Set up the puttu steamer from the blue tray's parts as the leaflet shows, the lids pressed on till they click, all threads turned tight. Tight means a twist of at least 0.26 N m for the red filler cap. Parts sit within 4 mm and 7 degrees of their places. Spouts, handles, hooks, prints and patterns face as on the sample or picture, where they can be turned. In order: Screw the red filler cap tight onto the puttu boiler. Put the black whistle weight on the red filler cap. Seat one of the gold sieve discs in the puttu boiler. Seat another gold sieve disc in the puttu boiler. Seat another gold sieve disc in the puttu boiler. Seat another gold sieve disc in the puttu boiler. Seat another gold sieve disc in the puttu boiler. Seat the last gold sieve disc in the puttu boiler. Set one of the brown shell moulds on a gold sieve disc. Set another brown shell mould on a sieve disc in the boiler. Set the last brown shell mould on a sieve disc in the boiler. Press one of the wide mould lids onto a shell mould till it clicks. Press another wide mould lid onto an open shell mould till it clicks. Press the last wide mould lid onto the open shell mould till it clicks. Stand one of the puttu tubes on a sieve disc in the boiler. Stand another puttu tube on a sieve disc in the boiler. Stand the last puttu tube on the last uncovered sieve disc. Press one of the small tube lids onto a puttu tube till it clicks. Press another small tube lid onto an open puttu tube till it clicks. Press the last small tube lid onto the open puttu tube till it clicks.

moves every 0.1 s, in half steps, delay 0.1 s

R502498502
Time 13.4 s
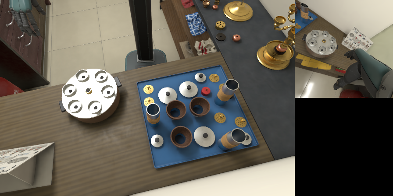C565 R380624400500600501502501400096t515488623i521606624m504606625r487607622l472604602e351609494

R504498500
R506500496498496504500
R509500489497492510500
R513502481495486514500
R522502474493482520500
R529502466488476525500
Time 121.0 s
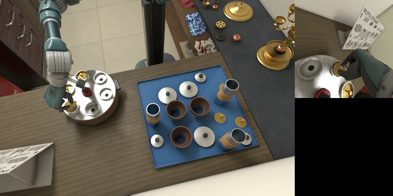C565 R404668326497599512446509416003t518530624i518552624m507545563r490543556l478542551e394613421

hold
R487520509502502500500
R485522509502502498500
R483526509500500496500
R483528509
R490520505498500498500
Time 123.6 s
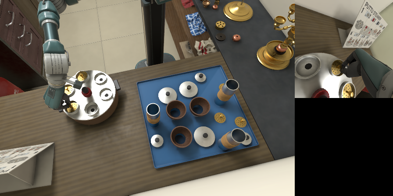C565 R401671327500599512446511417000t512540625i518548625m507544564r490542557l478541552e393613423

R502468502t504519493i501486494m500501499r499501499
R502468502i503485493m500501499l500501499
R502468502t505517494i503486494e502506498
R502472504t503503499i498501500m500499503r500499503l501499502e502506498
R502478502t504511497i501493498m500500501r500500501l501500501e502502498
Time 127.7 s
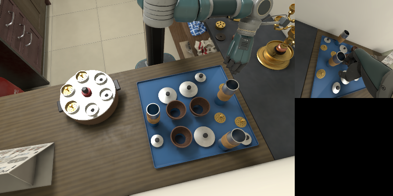C565 R579653357499600502474502403014t515527625i515567626m507544574r490540566l479539559e501589372

R523620510498496498500e532580498
R506612504e516578495
R498588502
R498560502
R500532502
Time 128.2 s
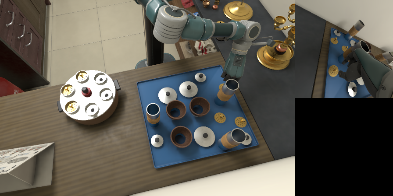C565 R583682358500600501476501403014t515527625i515567626m507544574r490540566l479539559e510608372

R500514502
hold
hold
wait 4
R498500502
hold
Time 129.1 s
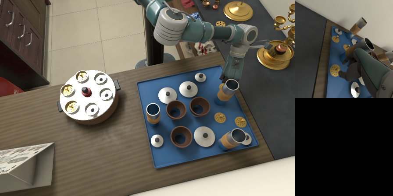C565 R583684358500600501476501403014t515527625i515567626m507544574r490540566l479539559e511609372

hold
hold
R500512502
R500524504
R500530504
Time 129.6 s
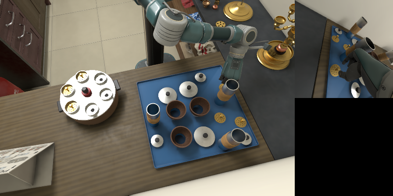C565 R583686359500600501476501403014t515527625i515567626m507544574r490540566l479539559e511611372

R498528504
R498522502
R500516500
hold
R500504502
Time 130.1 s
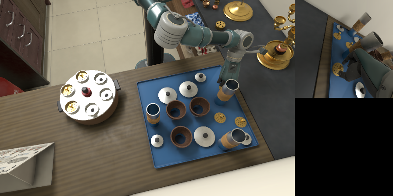C565 R583692359500600501476501403014t515527625i515567626m507544574r490540566l479539559e511614373

hold
R500500504500500502500
hold
hold
Rt500503500i500498500
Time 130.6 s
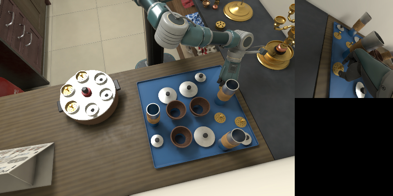C565 R583692359499600501476501403014t515527625i515567626m507544574r490540566l479539559e512614373

R500502502t500506500i500495500
hold
R500502502t500505500i500495500
Rt500505500i500495500
R500498502t500505500i500495500
R500494502t500505500i501495500
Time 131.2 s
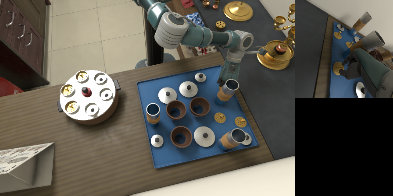C565 R583692359499600501476501403003t515534625i515561626m507544574r490540566l479539559e512614373

R500490502t501504499i501496499
R500476502t501509497i502491497m500500498r500500499l500500499
R502456502t502514494i503486494m500500497r500500497l501500497
R502424502t502516494i503484494m500500497
R500398502t501516494i502483494m500500497r500500497l501501497
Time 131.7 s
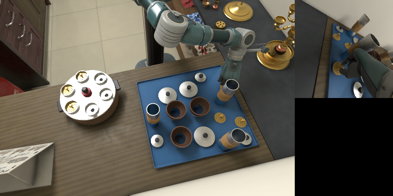C565 R583687359499600501476501403000t515537624i517558626m507544572r490541564l479539558e511611372

R502378502m500500497r500500497l501500498
R502370502t502516494i502483493m500500497l500500498
R500366500t503517494i503483493m500500497r500500497l500500498
R492368497m500500497l500500498
R471378486i502483493m500500497r500501497l500501498
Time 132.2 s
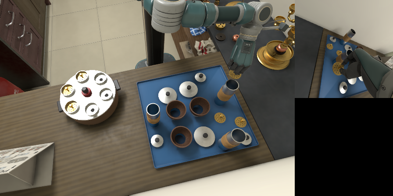C565 R583656358500600501476501403000t515537624i517558626m507544567r490540560l479540554e508594373

R446392472m500500497l500501498
R415420460500498500500
R393450454m500501498r500501499l500501499
R381478455500498500500
R377496461
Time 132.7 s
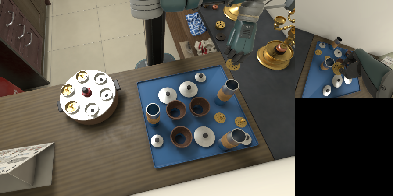C565 R563631349500600501477501403000t515537624i516557626m507545563r490542557l478541552e482581370

R374508469500498500500r499501499
R375516477
R375520485
R372520491500498502500
R372520499
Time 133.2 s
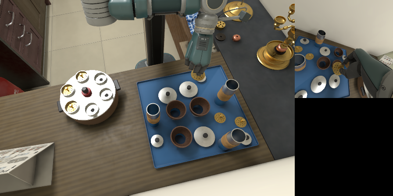C565 R532634342500600501479501402000t515537624i516557626m507545563r490543556l478542551e454585371

R371520505500498500500
R373520511
R372520517500498502500
R372520523500498502500
R374518527
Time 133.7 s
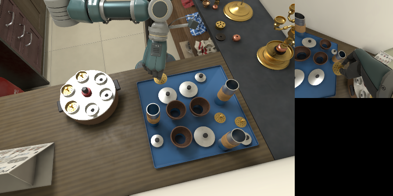C565 R498639343500600501481501402000t515537624i516557626m507545563r490543556l478542551e421596385

R375516531500498500500
R375516535
R375518539
R376520543e444574636
R380526545t504518494l500500499e457578641
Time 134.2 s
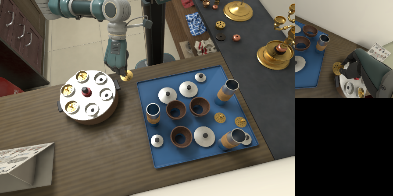C565 R461645352500600501482501402000t515537624i516557626m507545563r490543556l478542551e394616422

R386536546500498500500e475574643
R401548543e490562634
R419558538e501548616
R450558524e504526583
R475548512e505514546
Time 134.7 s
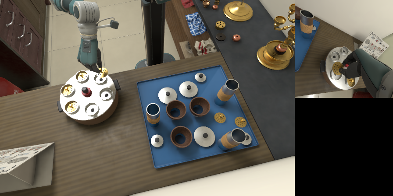C565 R436655362501600501483501401000t516537624i516558626m507545563r490543556l478542551e391629449

R492528503
R498512500
R502504500
hold
hold
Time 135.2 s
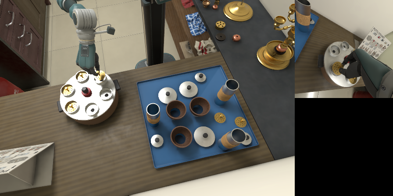C565 R432662364500600501483501401000t516537625i516558626m507545563r490543556l478542551e391631456

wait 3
R504500500
Rt501517493
hold
R502498500
hold
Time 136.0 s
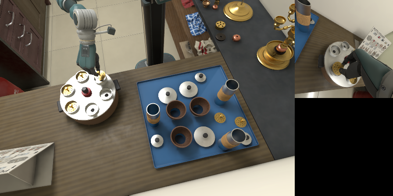C565 R433663364500600501483501401000t516537624i516557625m507545563r490543556l478542551e391631456

hold
R500502500502500502500
R500504500502498504500
R498506498502498506500
R498506500
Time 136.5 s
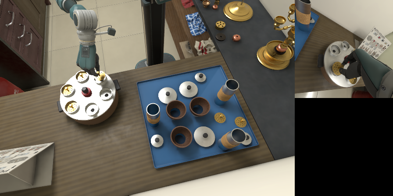C565 R432663363498600502484501401000t516537624i516557625m507545563r490543556l478542551e391630455

R500510500
R502514500500502502500
R502520500
R502526502e501506508
R502524502e501508510
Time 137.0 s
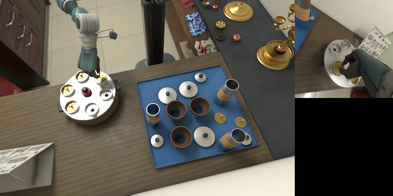C565 R432668363496600502483501401000t516537624i516557625m507545563r490543556l478542551e391630455

R502520502e502504506
R502512500
hold
hold
R502498500t502513496i502487496
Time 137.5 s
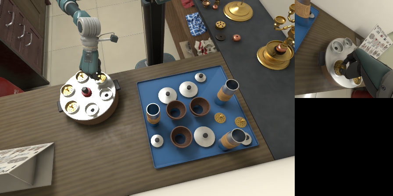C565 R432671363496600502483501401000t516536624i516557625m507545563r490543556l478542551e391630455

Rt500505499i500496499
R502496500t500499500i500501500
Rt500499500
R502494502t500499499i500501499
R502490502t500498500i500502500
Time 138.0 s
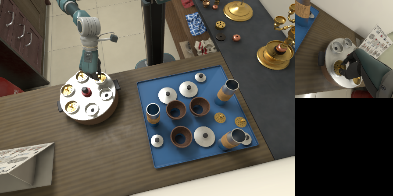C565 R432670363496600502483501401003t516534624i516559626m507545563r490543556l478542551e391630455

R504478500500498500500t500495500i499506500m500500502r500499501l500499501
R510466499t500493500i499507500r501497503
R535450489500494500500t500495500i499505500m500499507r500498506l500499504e497492460
R568444475500490500500m500497506l501499503e496482423
R599462461500488500500m499499506r500500503l501499506e498462394
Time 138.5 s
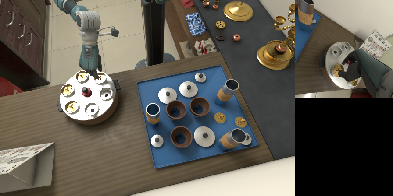C565 R436662362497600502486501401012t515528624i515566626m507544568r490540560l478540553e391629452

R618486455500488500500m499500505r500500502e507448376
R626504453500486500500r500500502l501500504
R628508453500486498500r500500502
R627512457500484498500r500500502
R627510459498484498500m500500501r500500502
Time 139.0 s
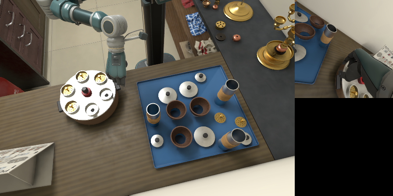C565 R471660348497600502500502400013t515527624i515567626m506543573r490540564l479540559e398612411

R627510459498482498500
R629510461498482498500e584458396
R629510461500482498500e593462405
R627510463500482498500e601470415
R627510463498482498500
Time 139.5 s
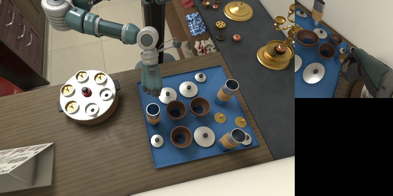C565 R504664337497600502516502401013t515527624i515567626m506543574r490540566l479540559e422601383

R627510465498482498500
R629510465498482498500
R629510467500482498500
R629510467500482498500
R627510467498482498500e615508468
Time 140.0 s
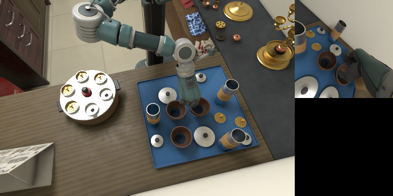C565 R538667327498600502532502405013t515527624i515567626m506543574r490540566l479540559e452600368

R627516469498484498500e616514476
R622524471498484498500e613524484
R606544476500486498500
R584558480498488498500
R551558488498492498500
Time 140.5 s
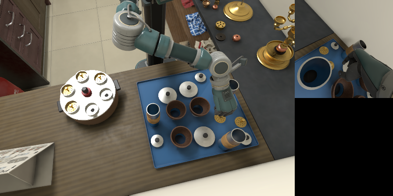C565 R566675320499600502543502410013t515527624i515567626m506543574r490540566l479540559e476604365

R523548494498496500500
R504530498498498500500
R500514502
hold
hold
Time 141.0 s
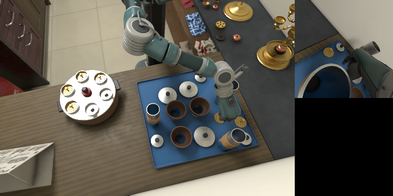C565 R571684319499600501547501412013t515527624i515567626m506543574r490540566l479540559e483611365

hold
hold
hold
R498500504
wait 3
R502482502
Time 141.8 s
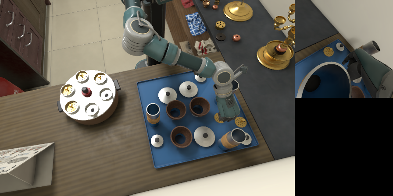C565 R571684319500600501546501411013t515527624i515567626m506543574r490540566l479540559e483611365

R502466502502498496500
R500466502507494488500
R496478502511488481500
R494494502514486477500
R496504502516486475500
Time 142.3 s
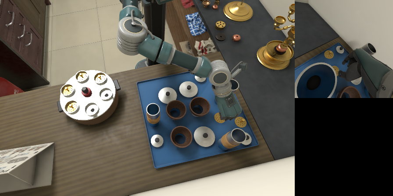C565 R571678319511599509553501415013t515527624i515567626m506543574r490540566l479540559e476611364

R498514502516486475500
R498516500516488477500
R498520500511490483500
R500520500507494490500
R500516502502498496500
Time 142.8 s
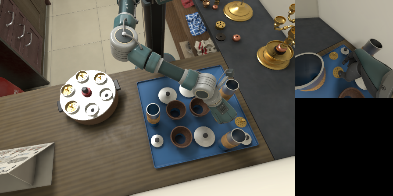C565 R571682319526594521561501421013t515527624i515567626m506543574r490540566l479540559e470619364

R502508504
hold
R500500504
hold
R500500502
hold
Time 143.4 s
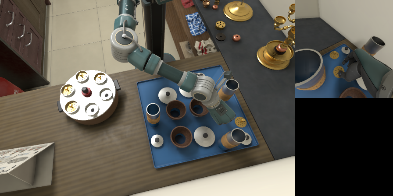C565 R571684319527594522561501421013t515527624i515567626m506543574r490540566l479540559e470621365

hold
R502512502
R502524502498500500500
R502530502
R502526504
R502522504
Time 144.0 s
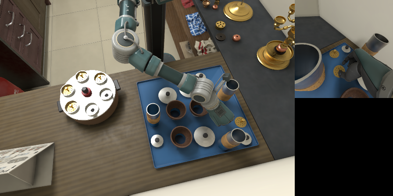C565 R571688319527594521561501421013t515527624i515567626m506543574r490540566l479540559e471623365

R500516502
R500508502
hold
hold
R502500504t500503500i500496500
Rt499505500i500494500
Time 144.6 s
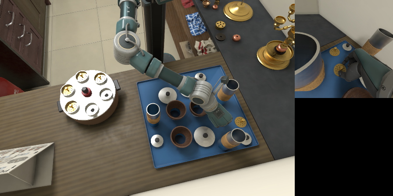C565 R571692319527594521561500421013t515527624i515567626m506543574r490540566l479540559e472625365

R500502504i500494500
R500502504t500504500i501494500
Rt501504500i501494500
R502496502t501504500i501494500
R502494502t500501499i500497499
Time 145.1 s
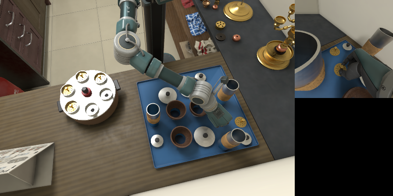C565 R571693319527594521561501421002t515533625i516558626m506543574r490540566l479540559e472625365

R502488502t500507498i501492497m500500499r500500499l500500499
R502474504t501514495i502486494m500500497r500500497l500500497
R500456504t502518494i503484493
R500424502m500500497r500500497
R502398502i503484494m500500497r500500497l501501498
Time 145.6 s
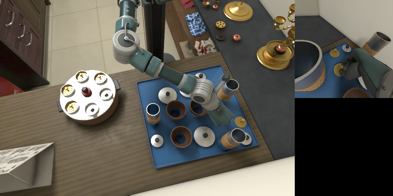C565 R571688319527594521561500421001t515534624i516556625m506543572r490540563l479540557e471623365

R500376504500504500500m500500497l501501498e486434497
R490372505500508500500t502517494m500500497r500500497l501501498
R464376505500514500500m500500497l500500498
R435392505500520500500m500500497r500501497l500500498
R405416507500524500500
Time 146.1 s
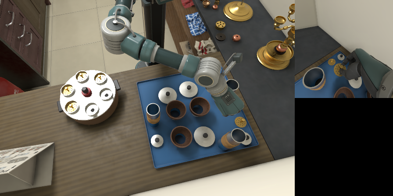C565 R566654319529594519555500416000t514535624i517556626m506544567r490540559l479541553e460604366

R385442508500524502500t503517494m500500497l500501498
R373466507502526502500
R371480509502528500500m500501498r500501499e397492542
R369494508500528500500e396500550
R369500508500528502500e402510555
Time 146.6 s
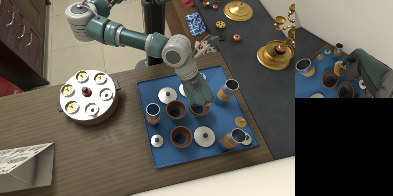C565 R534643320533594511532500405000t514535624i517556626m506544563r490541557l478542551e432600376

R369506508502530502500r499501499e405516561
R369508508502530500500e413518566
R369508508500530500500
R369508508500530502500
R371508509500530502500t504516494r500501500
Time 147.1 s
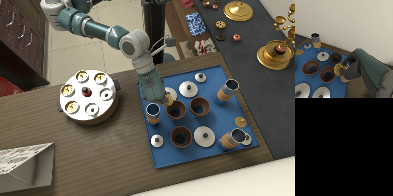C565 R499644321535594502505500400001t514535624i517556626m506545563r490542556l478542551e410605394

R371508509502530500500
R369508508502530500500
R369508508500530502500
R369508508500530502500
R371510509500528500500
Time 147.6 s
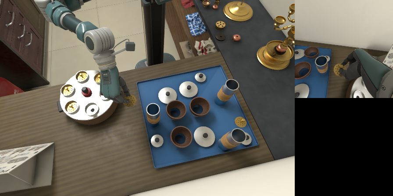C565 R464647323534594493478501403001t516535624i517556626m506545563r490543556l478542551e397612414

R371514509500526500500
R375522507500524502500e481526563
R391540506500522502500
R413556506500520500500
R445558506500514500500
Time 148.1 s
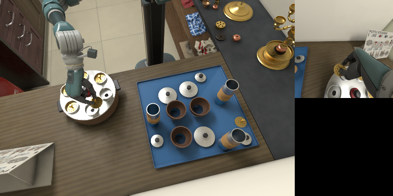C565 R431654324531594486456501410000t516535624i517556626m506545563r490543556l478542551e392618430

R476546504500510500500
R494528502
R500512502500502502500
hold
hold
